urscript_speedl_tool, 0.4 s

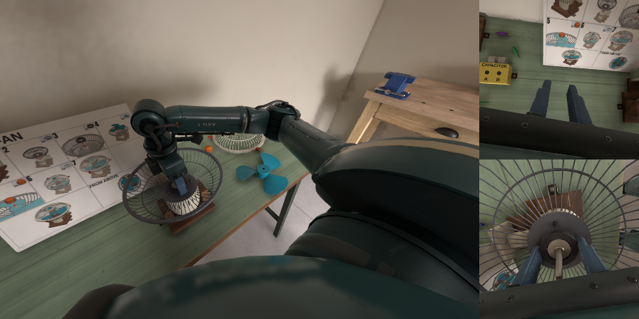R -180 375 297, 0 100 0, 65 0 -76, 56. L -514 239 89, -28 84 47, 86 0 50, 27. Base. Head -38 43. Camera 506, 0 69 73, 100 0 0

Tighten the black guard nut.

speedl(in_tool([-0.001, 0.000, 0.000, -0.01, 0.01, -0.04]), a=5) # right
rq_move(104) # right
speedl(in_tool([0.000, 0.000, 0.000, 0.00, 0.00, 0.00]), a=5) # left
rq_move(193) # left
set_base([0.000, 0.000, 0.000])
set_head([0.00, 0.00])
